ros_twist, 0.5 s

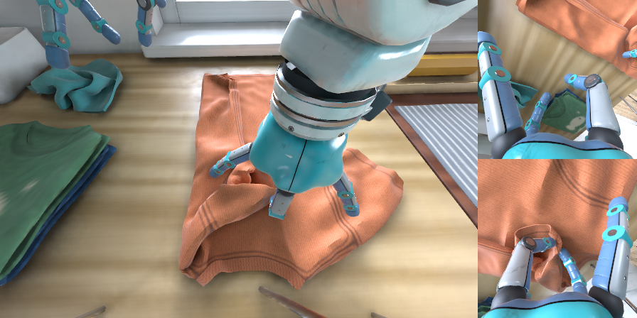R 238 -52 27, -6 0 -100, -95 30 6, 11, tips 0 -13 122, 88 0 115, 0 11 121, -89 0 114. L 411 148 144, -1 -3 -100, -26 -97 3, 33, tips 0 24 123, 96 0 109, 0 -23 124, -96 0 109. Base. Head 0 56. Camera 148 0 239, 56 0 -83, 0 -100 0

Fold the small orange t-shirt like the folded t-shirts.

right_twist: {linear: {x: 0.000, y: -0.003, z: -0.001}, angular: {x: 0.00, y: 0.00, z: 0.00}}
right_gripper: {position: 0.030}
right_thumb: {thumb_x: 0.000, thumb_y: -0.004, thumb_z: 0.000}
right_index: {index_x: 0.010, index_y: 0.000, index_z: -0.008}
right_middle: {middle_x: 0.000, middle_y: 0.005, middle_z: -0.001}
right_ring: {ring_x: -0.006, ring_y: 0.000, ring_z: -0.005}
left_twist: {linear: {x: 0.000, y: 0.000, z: 0.000}, angular: {x: 0.00, y: 0.00, z: 0.00}}
left_gripper: {position: 0.033}
left_thumb: {thumb_x: 0.000, thumb_y: 0.000, thumb_z: 0.000}
left_index: {index_x: 0.000, index_y: 0.000, index_z: 0.000}
left_middle: {middle_x: 0.000, middle_y: 0.000, middle_z: 0.000}
left_ring: {ring_x: 0.000, ring_y: 0.000, ring_z: 0.000}
cmd_vel: {linear: {x: 0.000, y: 0.000}, angular: {z: 0.000}}
head: {pan: 0.00, tilt: 0.00}
